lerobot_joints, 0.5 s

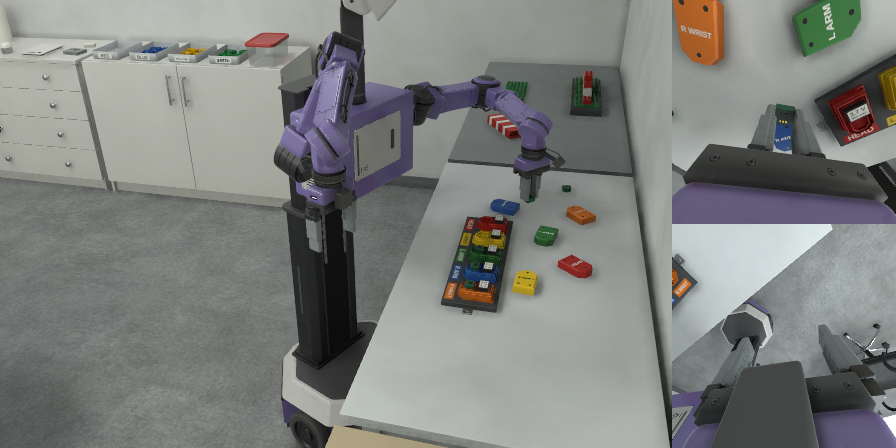R joints 162 -17 -49 111 50 -84 -31, 372 -445 1069, 0 0 -100, 0 -100 0, 94. L joints 63 81 114 121 49 110 -16, 418 342 863, 0 1 -100, -34 -94 -1, 25. Torso joints 682. Base. Camera 1239 -1333 1778, -61 63 -48, 74 67 -5
{"right_j1.pos": 161.8, "right_j2.pos": -16.8, "right_j3.pos": -49.2, "right_j4.pos": 111.1, "right_j5.pos": 50.4, "right_j6.pos": -84.2, "right_j7.pos": -31.3, "right_grip.pos": 100, "left_j1.pos": 62.7, "left_j2.pos": 81.0, "left_j3.pos": 114.2, "left_j4.pos": 120.9, "left_j5.pos": 49.4, "left_j6.pos": 109.6, "left_j7.pos": -16.0, "left_grip.pos": 26, "t1.pos": 682.2, "forward.pos": 0.0, "left.pos": 0.0, "turn_left.pos": 0.0}

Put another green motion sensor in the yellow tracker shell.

{"right_j1.pos": 161.8, "right_j2.pos": -16.8, "right_j3.pos": -49.2, "right_j4.pos": 111.2, "right_j5.pos": 50.4, "right_j6.pos": -84.2, "right_j7.pos": -31.4, "right_grip.pos": 100, "left_j1.pos": 62.4, "left_j2.pos": 50.8, "left_j3.pos": 113.2, "left_j4.pos": 125.9, "left_j5.pos": 32.2, "left_j6.pos": 125.6, "left_j7.pos": 46.3, "left_grip.pos": 0, "t1.pos": 682.5, "forward.pos": -0.2, "left.pos": 0.0, "turn_left.pos": 0.0}
